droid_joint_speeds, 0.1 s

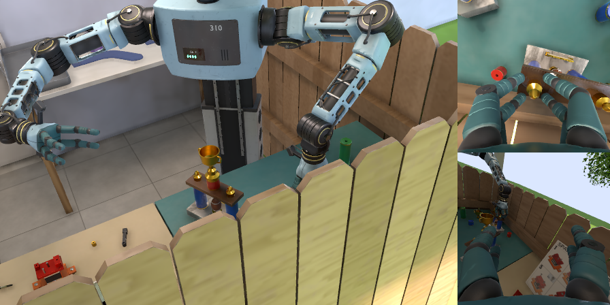R joints 66 65 -74 76 -10 70 153, 542 -226 388, 16 98 -7, 93 -13 35, 112, tips 19 -66 131, 19 66 131, -19 66 131, -19 -66 131. L joints -52 117 21 115 92 -52 2, 396 337 156, 0 0 -100, -78 63 0, 27, tips 19 21 131, 19 -21 131, -19 -21 130, -19 21 130. Torso joints 791. Base. Camera 1304 374 1035, -75 -22 -62, -22 97 -8

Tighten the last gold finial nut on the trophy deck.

[0.00, 0.00, 0.00, 0.00, 0.00, 0.00, 0.00, 0.00, 0.000, 0.000, 0.000, 0.000, 0.000, 0.000, 0.000, 0.000, 0.000, 0.000, 0.000, 0.000, 0.01, 0.05, -0.03, 0.00, 0.02, 0.03, 1.91, 0.76, 0.000, 0.000, 0.000, 0.000, 0.000, 0.000, 0.000, 0.000, 0.000, 0.000, 0.000, 0.000, 0.000, 0.000, 0.000, 0.00]
